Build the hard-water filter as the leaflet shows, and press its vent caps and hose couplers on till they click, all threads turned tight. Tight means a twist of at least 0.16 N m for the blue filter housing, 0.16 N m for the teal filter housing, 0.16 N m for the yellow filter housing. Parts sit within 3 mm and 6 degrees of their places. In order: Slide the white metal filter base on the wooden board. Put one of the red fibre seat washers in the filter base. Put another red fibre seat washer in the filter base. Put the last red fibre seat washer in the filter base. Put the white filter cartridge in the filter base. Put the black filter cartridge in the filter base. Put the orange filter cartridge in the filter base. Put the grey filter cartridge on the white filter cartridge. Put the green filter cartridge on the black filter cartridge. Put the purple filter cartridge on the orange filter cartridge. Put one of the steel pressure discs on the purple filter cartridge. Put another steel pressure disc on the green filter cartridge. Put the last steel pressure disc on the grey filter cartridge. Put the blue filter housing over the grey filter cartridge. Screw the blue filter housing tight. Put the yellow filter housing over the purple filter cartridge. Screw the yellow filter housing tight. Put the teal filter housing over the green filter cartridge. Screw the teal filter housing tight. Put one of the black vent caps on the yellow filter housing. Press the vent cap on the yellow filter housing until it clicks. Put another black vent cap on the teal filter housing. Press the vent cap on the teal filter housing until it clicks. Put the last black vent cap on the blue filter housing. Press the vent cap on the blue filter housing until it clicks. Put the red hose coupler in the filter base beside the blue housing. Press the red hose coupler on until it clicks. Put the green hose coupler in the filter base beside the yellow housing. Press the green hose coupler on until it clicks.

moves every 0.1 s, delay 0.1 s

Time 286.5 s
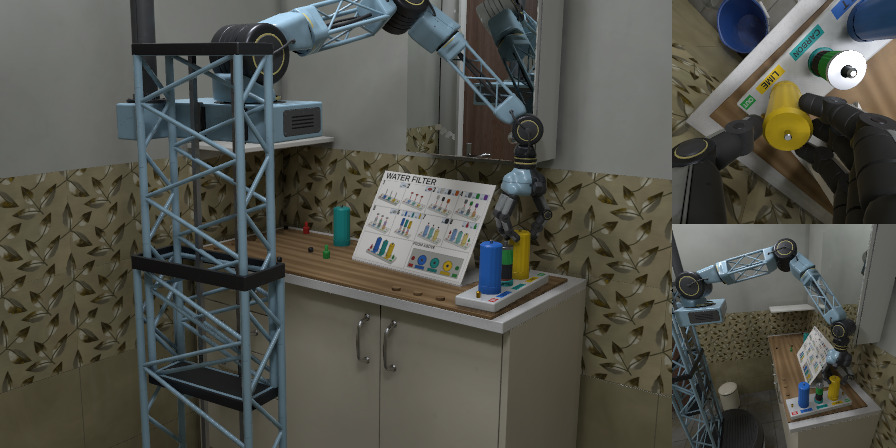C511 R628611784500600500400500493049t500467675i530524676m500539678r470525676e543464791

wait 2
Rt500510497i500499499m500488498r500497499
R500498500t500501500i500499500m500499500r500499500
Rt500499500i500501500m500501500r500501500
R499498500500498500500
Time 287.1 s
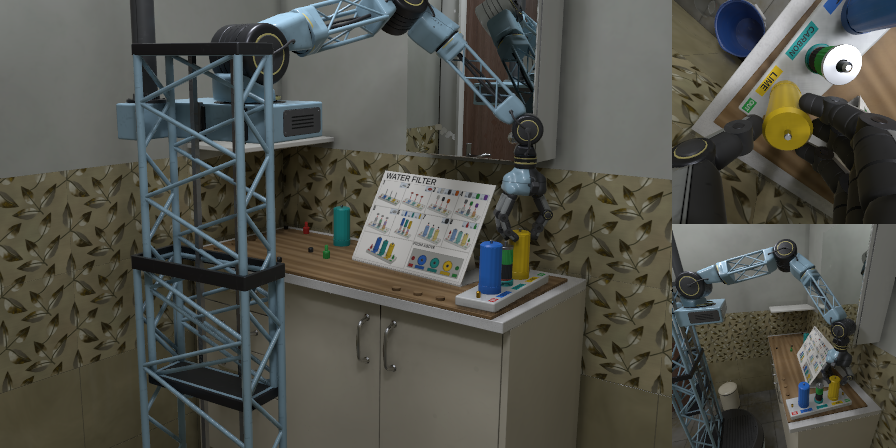C511 R628611784500600500400500498051t500466675i530524676m500540679r470525677e543464791

R498499500500486500500t500499500i500501500r500501500
R497500499500473500500i500502500m500501500r500501500
R497501499500461500500t500496500i500506500m500505500r500506500e513483477
R496501499500454500500t500492500i500514501m500508500r500514501
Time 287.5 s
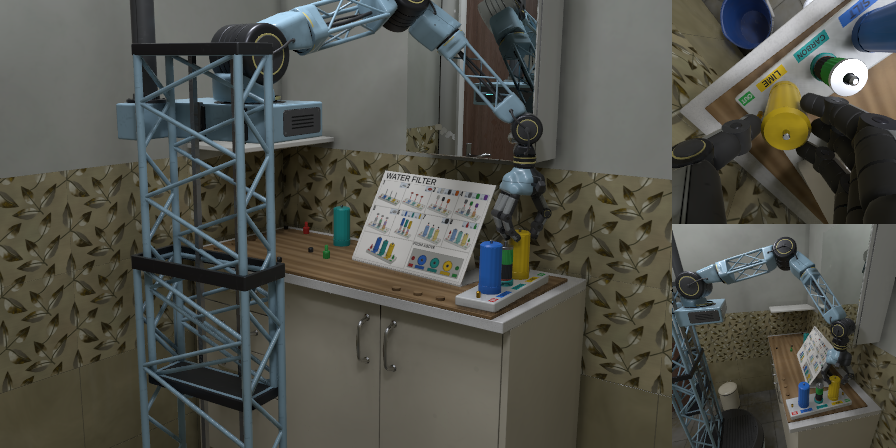C511 R628611783500600500404500472055t500463676i530526676m500541679r470527677e544462790

R498499499501451500500t500491500i500514502m500506500r500515501
R498500500501451500500t500491500i500511502m500502500r500510501
R500500500501450500500t500496500m500499500
R501500499500449500500t500501500m500498499
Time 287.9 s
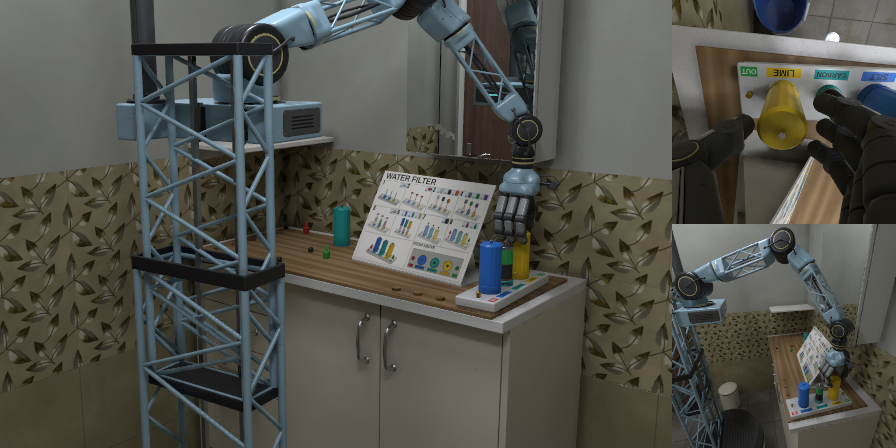C511 R627611783500600500446500416071t500453676i530541678m500547679r470541678e550456780

R502499499500448500500t500502500m500497499r500501500
R500499501500448500500i500501500m500497500
R500500500501447500500m500497500
R500500500501446501500t500501500e514495472
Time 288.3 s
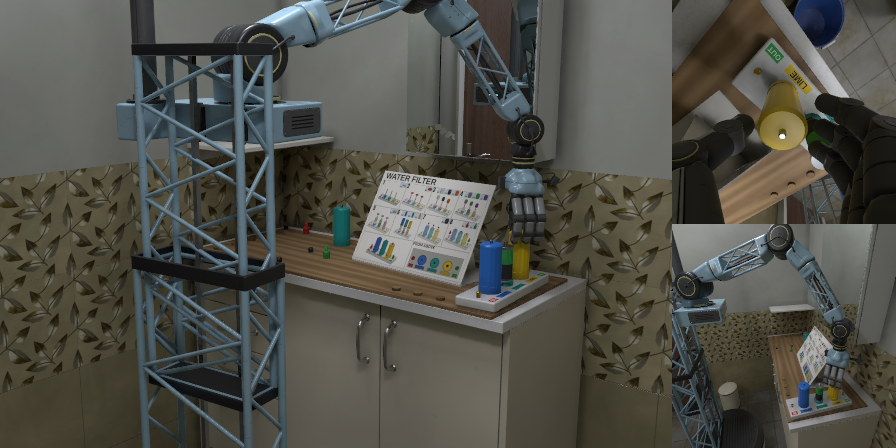C511 R627611783501600500520500402067t500454676i530542678m500544678r470542678e554453771

R500500499500447501500m500499500
R500499500500454500500
R500500501501464500500
R500499501501480500500
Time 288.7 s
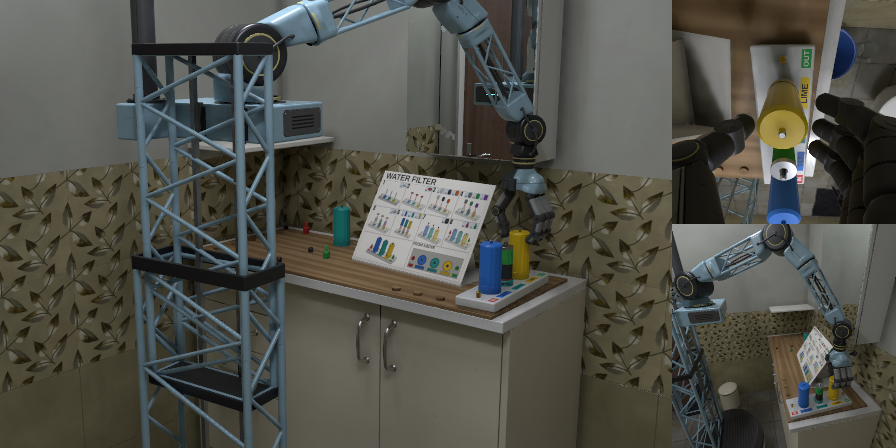C511 R627611783500600500580499440065t500455676i530542678m500543678r470542678e559451762

hold
hold
hold
hold
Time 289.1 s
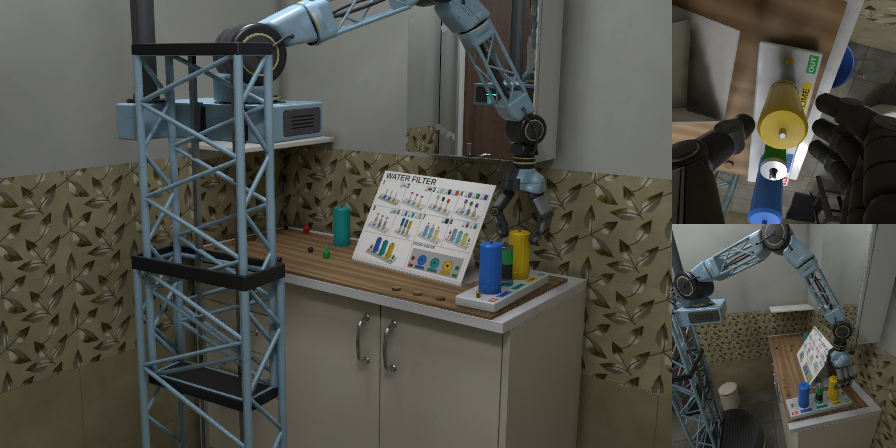C511 R627611783500600500586500450065t500455676i530542678m500543678r470542678e560451759

R499500500t500502500i500498500m500498500r500499500
Rt500505500i500495500m500495500r500495500
R498500501t500508500i500491500m500492500r500492500
Rt500511500i500494500m500490500r500489500
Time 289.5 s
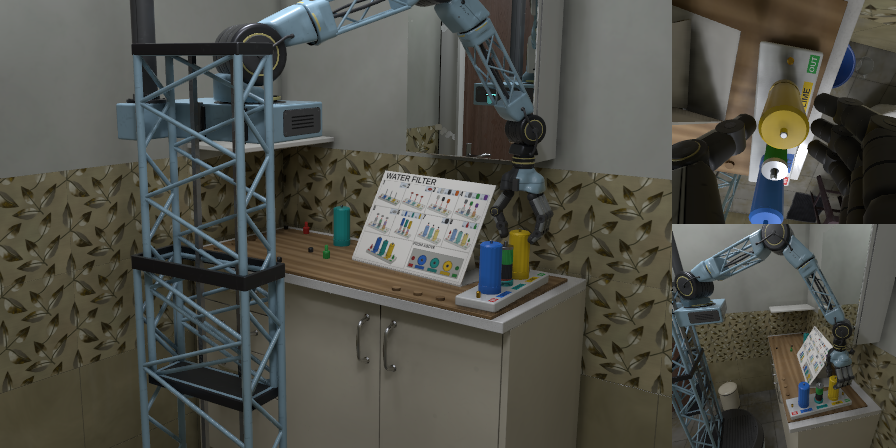C511 R627611783500600500586500449059t500457676i530539678m500540678r470540678e560451759

R499500501t500505500i500495500m500499500r500495500
R498500501t500501500i500495500m500501500r500495500
R498500501t500511497i500494498m500493498r500497499
R499500501500501500500t500522493i500490497m500486497r500491498
